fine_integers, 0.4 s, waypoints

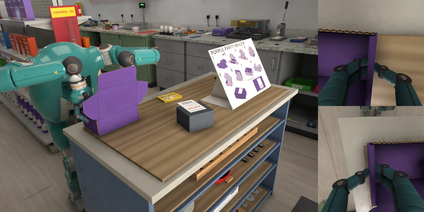R 520 -121 67, -2 11 -99, -2 99 11, 3, tips 0 -10 143, 12 11 146, -12 10 145. L 524 80 46, 1 -5 -100, -2 100 -5, 4, tips 0 11 142, 12 -9 144, -12 -10 144. Base. Camera 1403 -488 513, -70 59 -41, 67 74 -5
52005,-12091,6732,303,-31214,-1784,324,0,-972,14330,1152,1076,14554,-1151,1050,14512,52357,8015,4577,-346,31277,-755,361,0,1112,14181,1151,-944,14354,-1151,-975,14360,0,0,0

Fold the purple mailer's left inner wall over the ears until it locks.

52127,-12413,6482,288,-31193,-1744,0,0,1205,13161,1151,-1011,13559,-1152,-821,13663,52601,7741,4529,-367,31291,-794,0,0,-827,13167,1152,287,13836,-1151,386,13756,-2,9,3
